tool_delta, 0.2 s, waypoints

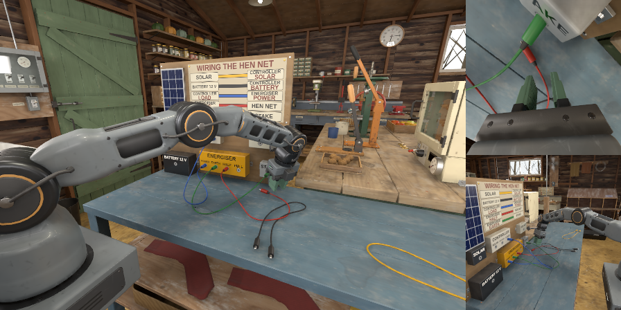R 157 325 734, -13 95 29, 91 0 41, 27. Base. Camera 375, 0 28 96, 100 1 0

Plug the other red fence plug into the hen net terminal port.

R492499522 B500500500
